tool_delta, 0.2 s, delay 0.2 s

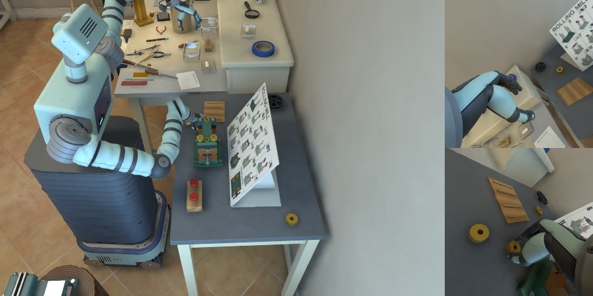R -106 1097 1074, 0 100 0, 87 0 49, 12, tips 13 23 104, 13 57 105, 5 37 58. L -138 731 1309, 0 100 0, -99 0 -14, 48, tips 13 -9 104, 17 -69 106, 4 -70 105. Base. Camera 1113, 0 75 66, 100 0 0

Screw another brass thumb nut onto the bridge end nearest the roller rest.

R500500488500500500488t501514496i502486496m500500497 L500500500500500500501t500500500m500500500
